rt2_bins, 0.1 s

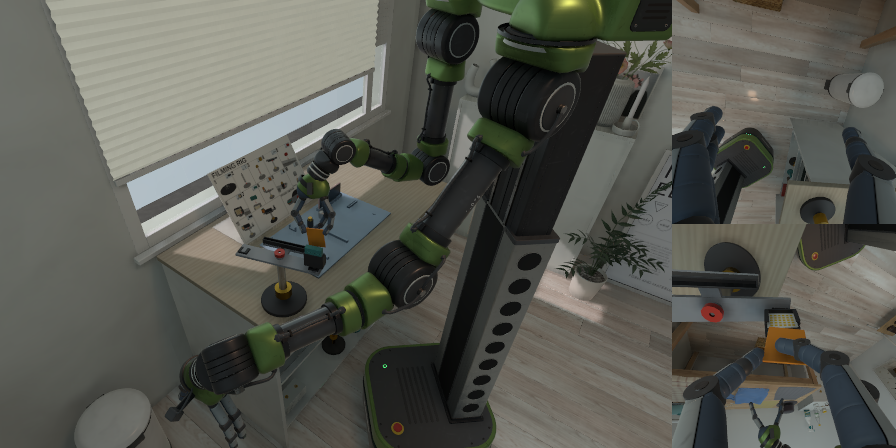R 441 -28 1112, 2 41 -91, -97 23 9, 29, tips 0 -29 145, 12 -1 143, -12 34 147. L 671 437 1020, 9 3 -100, 79 -61 6, 126, tips 0 75 145, 12 -74 147, -12 -74 147. Base. Camera 465 862 1803, -7 -79 -60, -100 9 1

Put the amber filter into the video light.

0 129 129 126 129 128 130 226 128 128 128 128 128 128 128 128 128 128 128 128 128 128 128 0 128 128 128 128 128 128 128 128 128 128 128 128
